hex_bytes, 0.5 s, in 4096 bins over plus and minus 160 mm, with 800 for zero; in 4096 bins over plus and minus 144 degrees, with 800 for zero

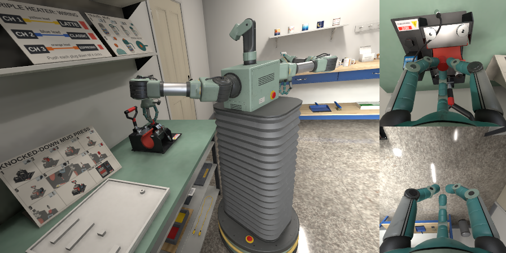R 700 393 1400, 0 100 0, -59 0 81, 14, tips 0 -15 147, 13 8 146, -13 7 146. L -302 355 1075, 0 100 0, 5 0 -100, 17, tips 0 17 146, 14 -8 146, -14 -8 147. Base. Camera 1372, -6 38 92, 99 15 0

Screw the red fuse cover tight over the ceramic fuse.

7FF806802800800800E628008008008008008008008008007572338417FF80186DFB38007FA7EF800800800800800800800800800
